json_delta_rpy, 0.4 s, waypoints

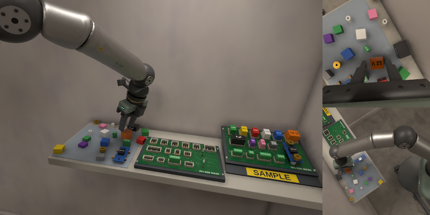R 646 89 60, -10 33 -94, 96 28 0, 44. Base. Camera 323 -486 401, 61 70 -37, 77 -63 6

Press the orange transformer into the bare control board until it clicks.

{"arm": {"position": {"x": 0.8, "y": 1.0, "z": -2.7}, "rotation": {"roll": -9.9, "pitch": -3.0, "yaw": 0.8}}}
